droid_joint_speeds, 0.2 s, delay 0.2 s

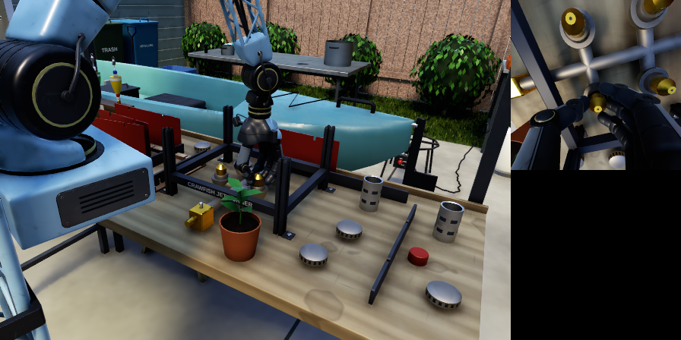R joints -15 36 -14 127 28 20 -18, 569 26 95, 1 1 -100, 100 -8 1, 23, tips 0 -21 176, 30 13 176, 0 25 178, -30 15 176. Torso joints 669. Base. Camera -96 -614 544, 65 63 -42, 71 -71 3

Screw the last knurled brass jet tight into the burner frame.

[-0.48, 0.13, -0.54, 0.01, 0.78, 0.17, 1.34, 0.95, 0.000, 0.000, 0.000, 0.000, 0.000, 0.000, 0.000, 0.000, 0.000, 0.000, 0.000, 0.000, 0.005, 0.000, 0.000, 0.00]
